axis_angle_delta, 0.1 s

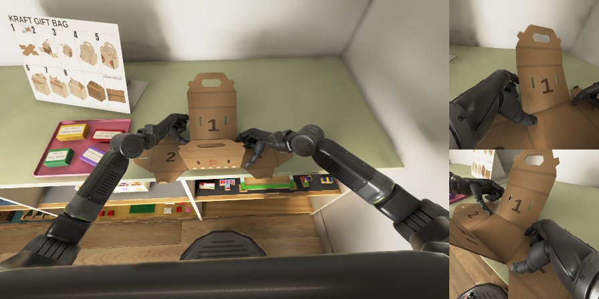R 411 -78 815, -20 57 -79, 94 33 0, 52, tips 16 1 125, 15 92 125, 6 44 75, -10 41 66, -22 39 59. L 492 95 834, 7 -76 -64, -99 3 -15, 59, tips 15 4 124, 14 -97 126, 6 -44 74, -10 -40 66, -22 -40 59. Base. Head -2 57. Camera 72 -3 1389, 52 -2 -85, -4 -100 0

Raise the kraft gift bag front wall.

right position: -0.4 0.0 -1.2; rotation: -0.92 0.39 0.06 0.8; gripper: 3.7; thumb: -0.8 1.0 0.0; index: -0.1 -0.6 0.1; middle: 0.0 0.0 0.0; ring: 0.0 -0.1 0.0; little: 0.0 0.0 -0.1
left position: -3.1 -0.9 0.0; rotation: 0.09 -0.63 0.77 9.4; gripper: 6.0; thumb: 0.0 0.0 0.0; index: 0.0 0.0 0.0; middle: 0.0 0.1 0.0; ring: 0.0 0.0 -0.1; little: 0.1 0.0 -0.1
base: 0.0 0.0 0.0
